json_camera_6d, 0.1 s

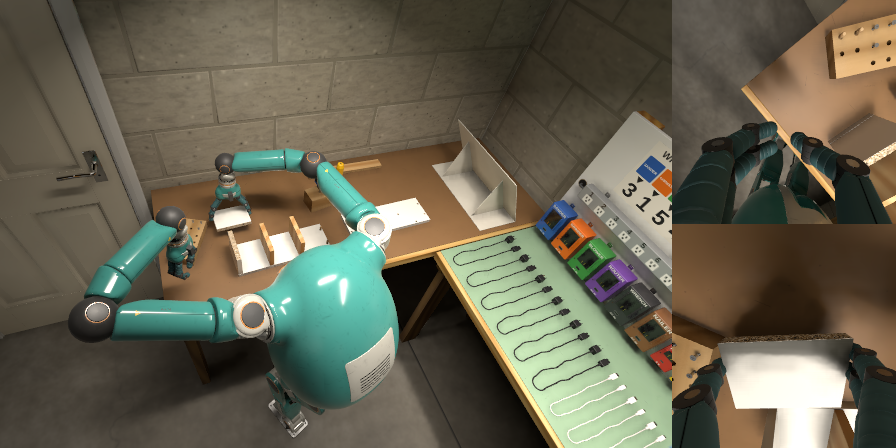R -405 -40 1500, -13 71 70, 89 -22 39, 126, tips 0 -70 147, 12 73 147, -12 72 147. L -455 136 1194, -12 63 77, 33 -71 63, 13, tips 0 16 145, 12 -15 147, -12 -14 146. Base. Camera 1234, 12 -63 -77
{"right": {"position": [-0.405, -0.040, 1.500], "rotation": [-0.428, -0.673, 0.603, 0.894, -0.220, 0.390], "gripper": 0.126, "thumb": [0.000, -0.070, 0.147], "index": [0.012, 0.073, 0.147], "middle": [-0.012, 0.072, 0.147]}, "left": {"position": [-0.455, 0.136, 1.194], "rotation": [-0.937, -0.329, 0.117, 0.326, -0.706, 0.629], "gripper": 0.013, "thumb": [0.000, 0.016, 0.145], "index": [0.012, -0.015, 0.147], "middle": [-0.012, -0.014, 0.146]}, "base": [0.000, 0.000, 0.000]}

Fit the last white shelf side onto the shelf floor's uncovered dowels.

{"right": {"position": [-0.400, -0.068, 1.467], "rotation": [-0.425, -0.674, 0.605, 0.896, -0.217, 0.388], "gripper": 0.111, "thumb": [0.000, -0.047, 0.151], "index": [0.012, 0.058, 0.151], "middle": [-0.012, 0.052, 0.152]}, "left": {"position": [-0.455, 0.136, 1.194], "rotation": [-0.937, -0.328, 0.118, 0.326, -0.705, 0.629], "gripper": 0.014, "thumb": [0.000, 0.017, 0.146], "index": [0.012, -0.015, 0.147], "middle": [-0.012, -0.014, 0.146]}, "base": [0.000, 0.000, 0.000]}
